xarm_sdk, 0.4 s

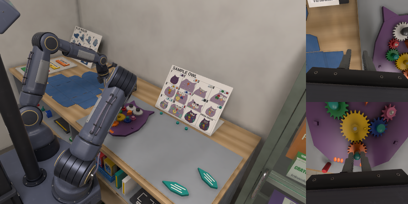R 432 60 70, -1 0 -100, 35 -94 0, 17. L 562 266 112, 21 -4 -98, -17 -99 0, 29. Base. Camera -141 -694 799, 65 53 -55, 67 -74 7
right.set_servo_cartesian([432.3, 59.6, 70.1, 179.9, 0.4, 20.3])
right.set_gripper_position(130)
left.set_servo_cartesian([562.4, 265.9, 112.3, 179.8, -12.1, -9.8])
left.set_gripper_position(224)
base.move(0.0, 0.0, 0.0)

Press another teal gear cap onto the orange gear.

right.set_servo_cartesian([432.2, 58.4, 68.3, 180.0, 0.2, 20.3])
right.set_gripper_position(0)
left.set_servo_cartesian([562.3, 265.9, 112.1, 179.9, -12.1, -9.8])
base.move(0.1, -0.1, 0.0)
